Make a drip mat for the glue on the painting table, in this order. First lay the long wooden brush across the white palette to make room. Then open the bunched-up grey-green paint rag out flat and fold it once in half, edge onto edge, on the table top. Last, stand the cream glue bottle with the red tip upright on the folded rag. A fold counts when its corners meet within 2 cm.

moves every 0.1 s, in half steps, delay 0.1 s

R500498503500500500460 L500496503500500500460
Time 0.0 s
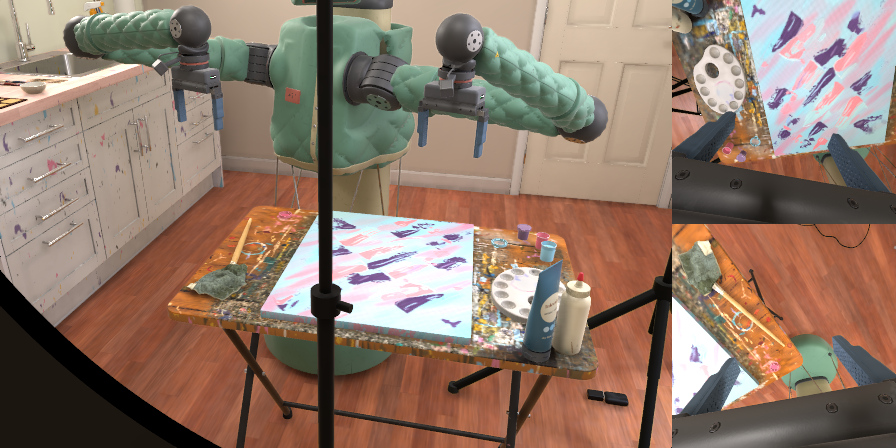C526 R421595584500600500417500556110e329557669 L558593534500600500417500556110e650593601

R490502500500500500460 L488502506500498500460
R475512496500500500460 L469510512500496500460
R457522490500500500460 L443520520500492500500
R445530486500500500460 L422530524500488500460
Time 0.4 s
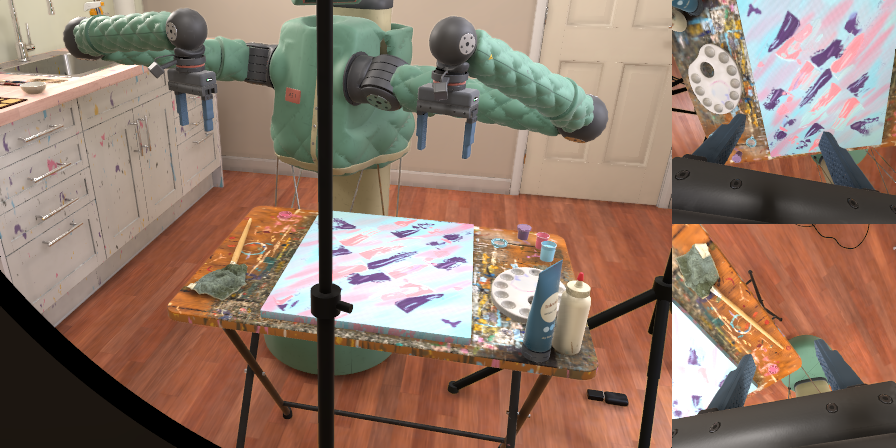C526 R417597582500600500417500556062e327559670 L552596536500600500416500554070e648591599

R438536483500500500462 L406536529500486500475
R436536485 L404538531500486500500
R435536484 L402540531499486502500
R435538484 L402540531499486502500
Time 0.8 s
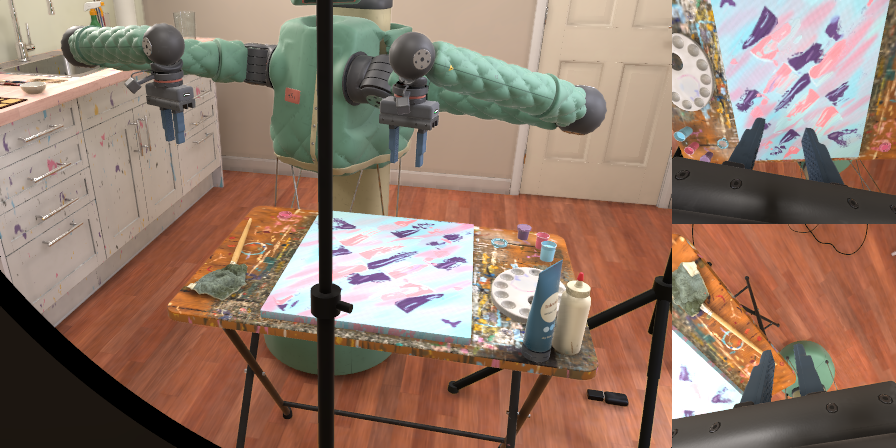C526 R403606578500600501417500556024e323565675 L532605541501600500411500545045e643583592

R436536482 L403538530499486502500e452438451
R438534483e488522513 L402540531500484500500e447436448
R448528486 L403536530499484502500
R459522492 L400540530500486503500
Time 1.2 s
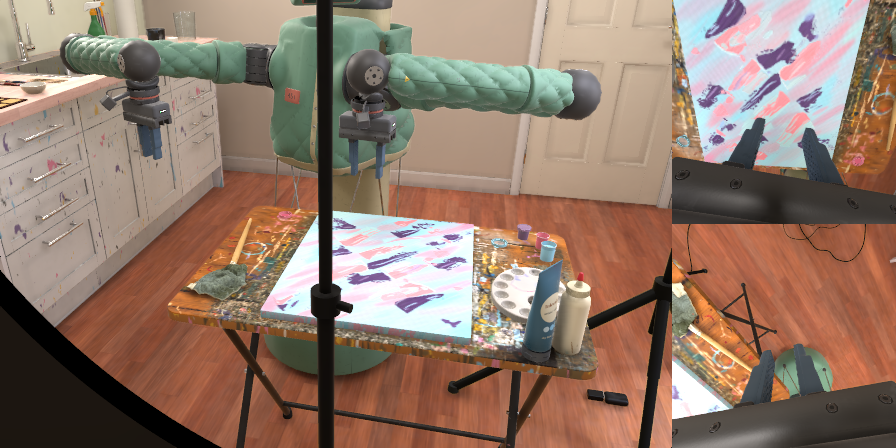C526 R391613574500600501417500556024e320569679 L512613547501600500406501535045e632571582

R475512496 L400540530500486503500e419420444
R488502499 L402540531500486500500e415420444
L403536530500486500500
L400540530499486502500e392426444
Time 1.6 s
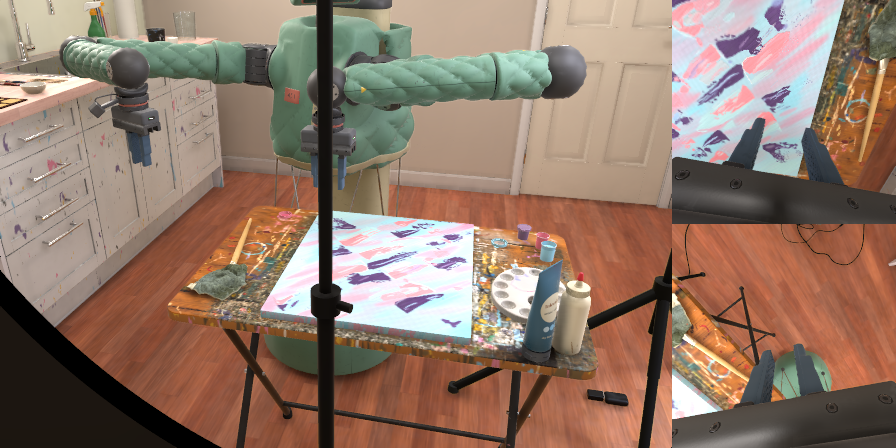C526 R387615574500600501417500556024e319570679 L492623553501600500403501525045e616556571

R500498503 L400538530499484502500e383422450
L400538530499484502500
L400538530499486502500e370436457
L401538528499486502500e365436464
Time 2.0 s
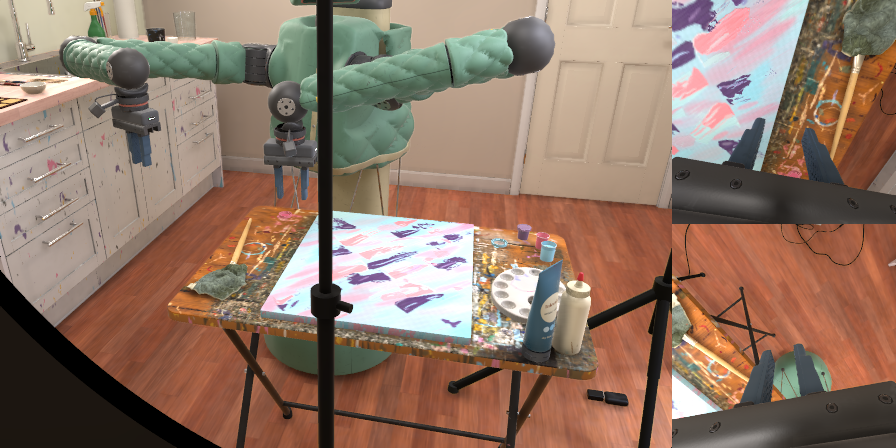C526 R387615574500600501417500556024e319570679 L471632559501600500401501514045e592541562

L404540528499486502500
L407548528502488501500
L414556525502490501500
L420560523499492502500
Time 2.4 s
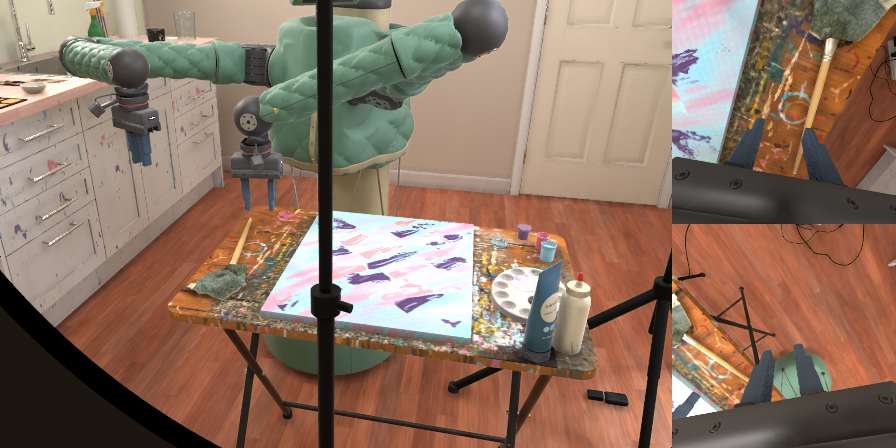C526 R387615574500600500417500556024e319570679 L452642564501600501400501505045e566534556

L438554519e409522472
L459542514499498502500
L481526508
L492508504
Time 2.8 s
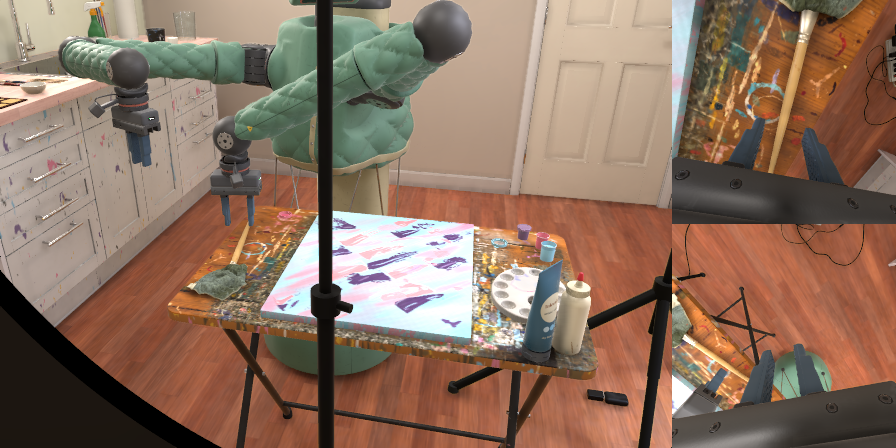C526 R387615574500600501417500556024e319570679 L442652567500600500400500503045e553537552

hold
L499496502
hold
hold
L500496503
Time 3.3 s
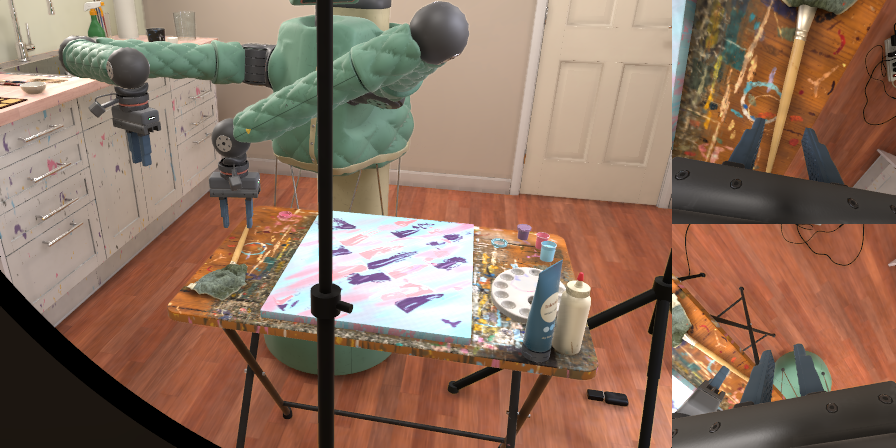C526 R387615574500600500417500556024e319570679 L442652567500600500400500503045e552537552

R502494504 L500494503
hold
L500494503
hold
hold
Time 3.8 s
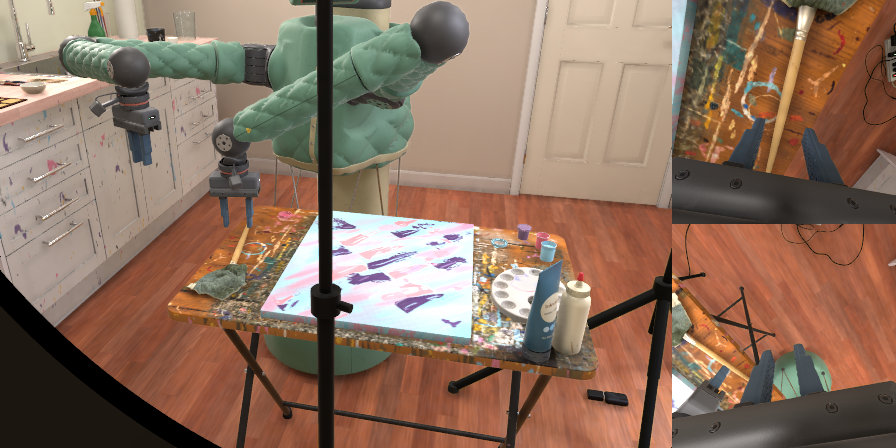C526 R388615574500600500417500556024e319570679 L442652567500600500400500503045e552536552

L502518497500500500487
L505540494
L506556492500498500500
L505560494e476542482
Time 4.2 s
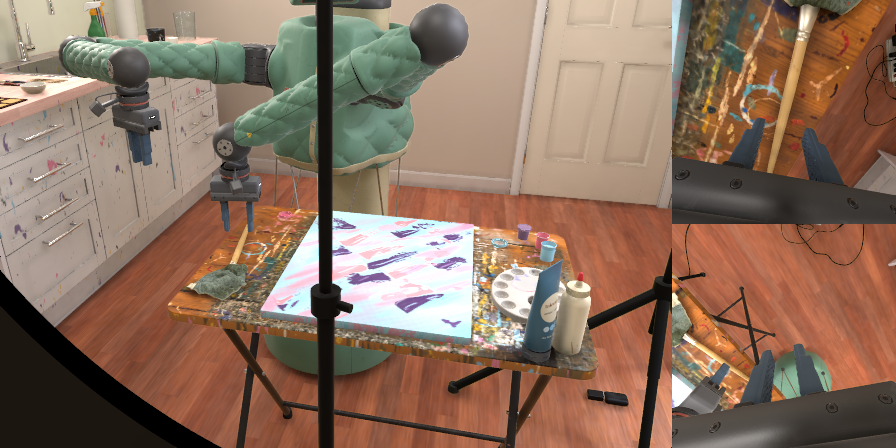C526 R388615574500600500417500556024e319570679 L443657566500600500400500503034e551540551

L504550498
L502534501
L500514503
hold
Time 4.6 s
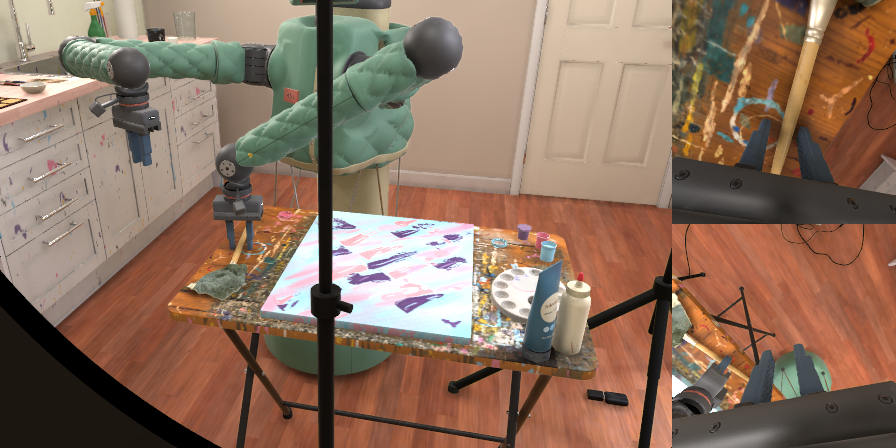C526 R388615574500600500417500556024e319570679 L443666565500600500400500502032e549543549

hold
hold
L500502503
L500498503500500500494
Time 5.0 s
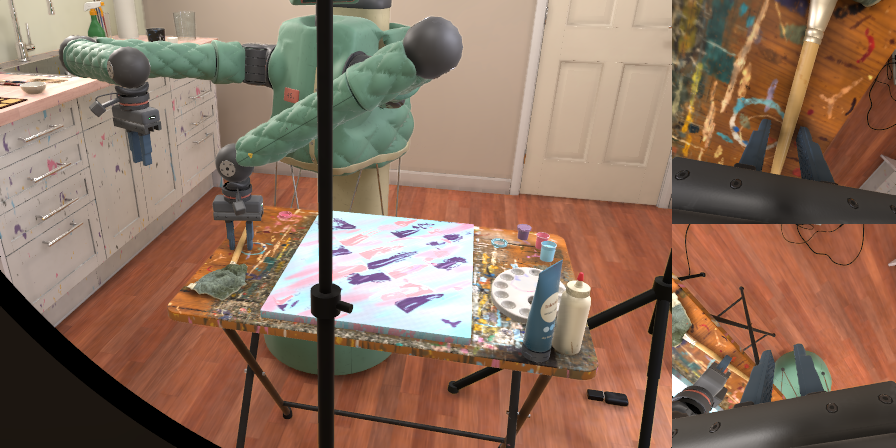C526 R388615574500600500417500556024e319570679 L443666565500600500400500502032e549543549

L499496504
hold
L500496503500500500494
hold
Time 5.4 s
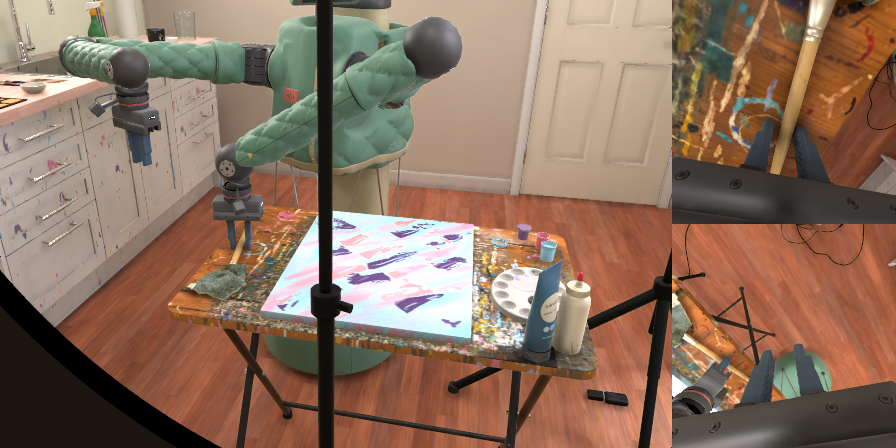C526 R387615574500600501417500556024e319570679 L443666565500600500400500502020e549543549

L500496503500500500494
hold
L499496502500500500495
hold
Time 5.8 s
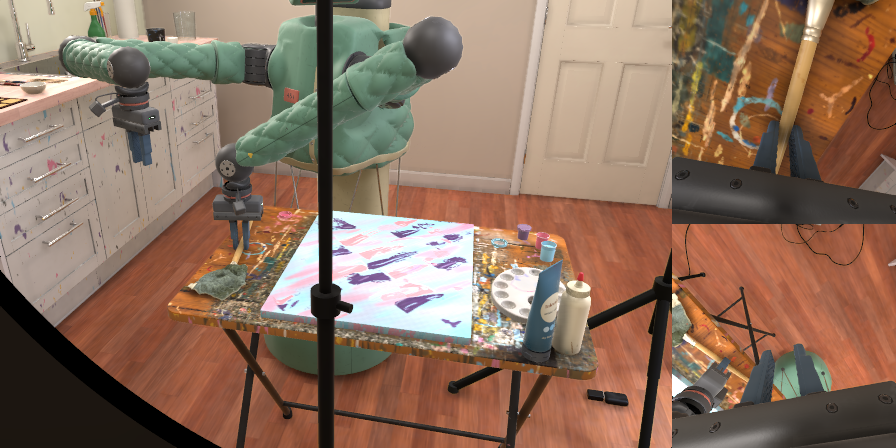C526 R388615574500600500417500556024e319570679 L443666565500600500400500502013e549543549

L500498503498500499496
L500498503498500499504
hold
hold
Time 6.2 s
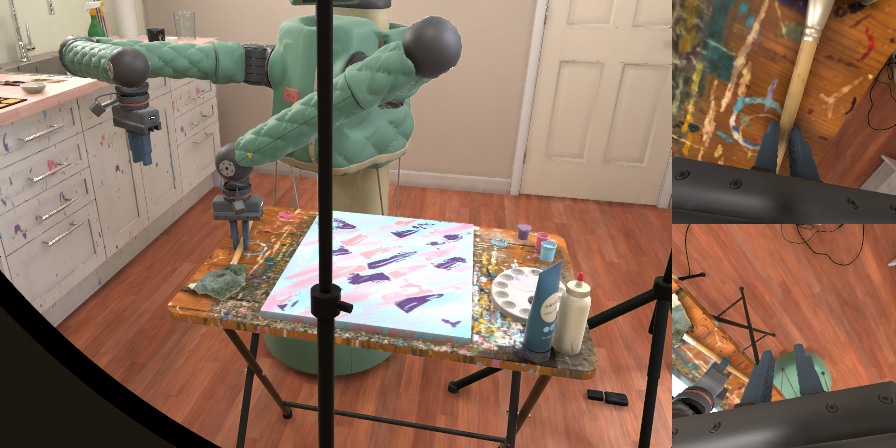C526 R388615574500600500417500556024e319570679 L443666565500600500400500502013e549543549

hold
hold
L500494523
L501492548
L501490566e478500499
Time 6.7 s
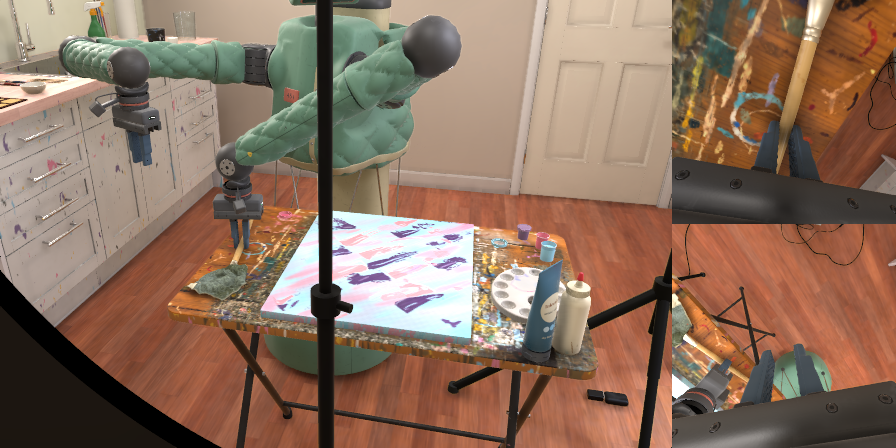C526 R388615574500600501417500556024e319570679 L443666569500600500400500502013e548542550

L502488571
L510478567
L520460557
L542440524
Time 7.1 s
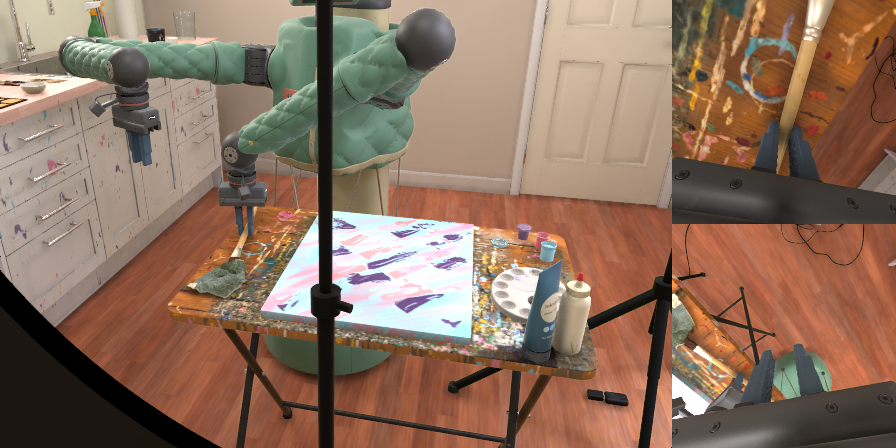C526 R387615574500600500417500556024e320570679 L445661583500600500400500502013e547538551

L563424490502502501500e596484519
L584428471502506501500e626500522
L598448466500508500500e631514526
L605472466500512497500e630528527
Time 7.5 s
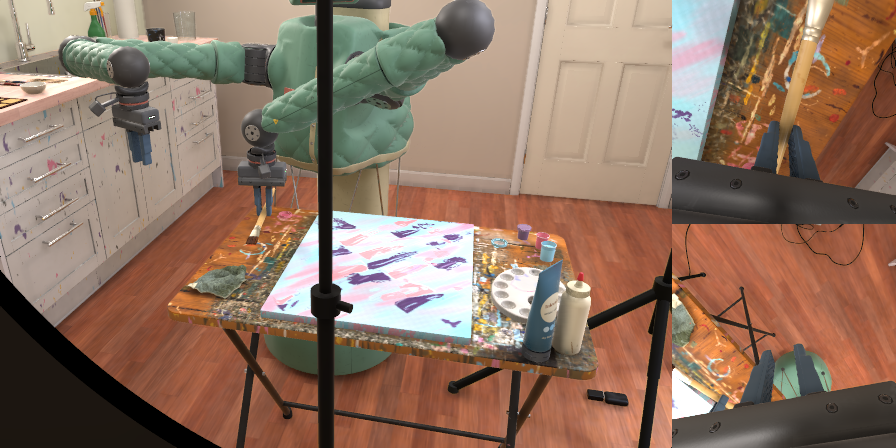C526 R388615574500600500417500556024e319570679 L461648578499600500400499506013e572536556

L609486464500514497500e629542532
L612494464500516497500e632552537
L612496464498514499500
L614496465498516499500
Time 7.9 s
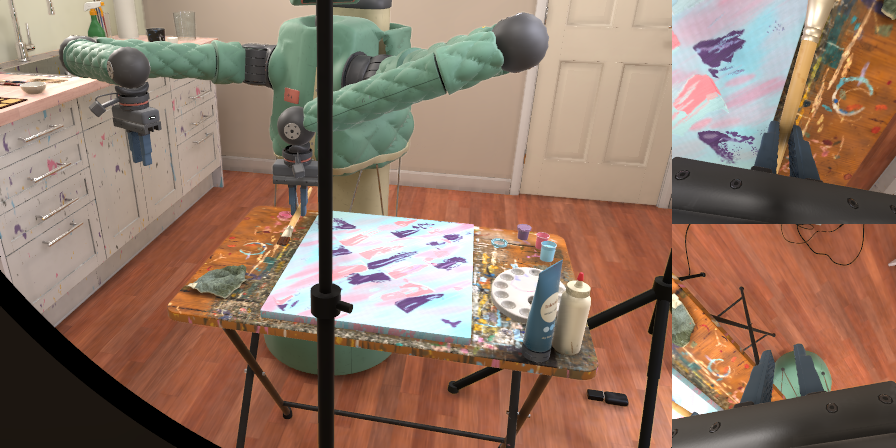C526 R388615574500600500417500556024e319570679 L484647571499600500401499516013e602546565

L615494466498516499500e632584561
L612494467500516497500e622596564
L608496466500514497500e610608567
L606496465500514497500
